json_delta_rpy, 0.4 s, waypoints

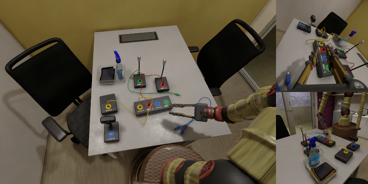R 370 8 148, 22 91 -36, 84 1 54, 29. Base. Head 3 58. Camera 44 192 851, 53 3 -85, 5 -100 0

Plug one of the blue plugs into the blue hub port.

{"arm": {"position": {"x": -9.1, "y": -16.5, "z": 8.0}, "rotation": {"roll": -13.5, "pitch": -17.3, "yaw": 20.6}}, "base": {"forward": 0.6, "left": -0.4, "turn_left": 0.0}, "head": {"pan": -0.1, "tilt": 0.0}}
